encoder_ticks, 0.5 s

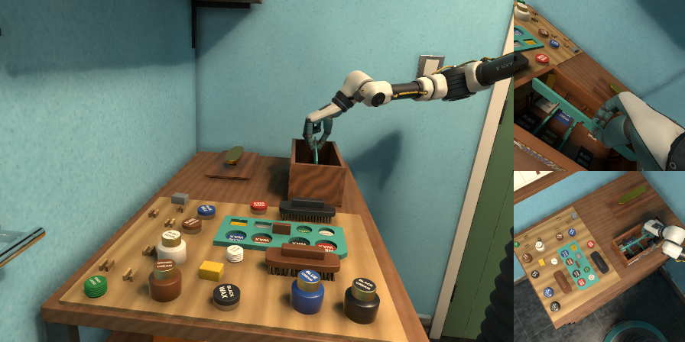R joints -6 69 98 49 -49 33, 455 -558 128, 6 2 -100, 95 -30 5, 1, tips 15 37 124, 24 54 125, 7 52 125, -10 43 56, -22 42 51. Torso joints 385. Base. Camera 920 411 395, -26 -91 -32, -96 26 5
1974,2835,3158,2609,1489,2423,1,15,37,124,24,54,125,7,52,125,-10,43,56,-22,42,51,385,0,0,2048

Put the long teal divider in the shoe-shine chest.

2007,2738,3113,2556,1485,2353,0,14,45,121,23,51,124,6,46,121,-11,43,55,-22,42,51,385,0,0,2048
